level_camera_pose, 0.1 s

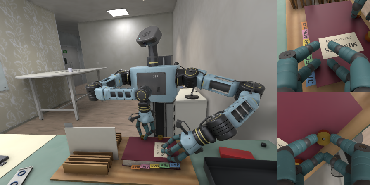R 13 379 606, 0 100 0, -56 0 83, 18, tips 19 -17 130, 19 17 130, -19 5 126, -19 -5 126. L 94 367 454, -73 62 29, 37 -1 93, 12, tips 18 14 131, 19 -14 131, -19 -13 131, -19 14 131. Base. Camera 438, -2 24 97, 100 6 0
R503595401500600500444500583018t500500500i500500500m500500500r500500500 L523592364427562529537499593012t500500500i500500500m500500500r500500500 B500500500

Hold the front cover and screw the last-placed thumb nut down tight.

R504594398500600500511500599003t500531482i500456467m500471477r500529477 L523593364427562529537500593012t500500499m500499501r500499500
